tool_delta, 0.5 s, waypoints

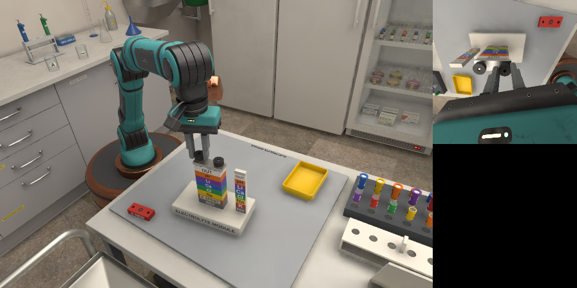R -72 448 596, 0 100 0, -97 0 22, 24. Camera 649, -4 58 81, 100 7 0

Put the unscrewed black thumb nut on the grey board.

R500499501500500556515
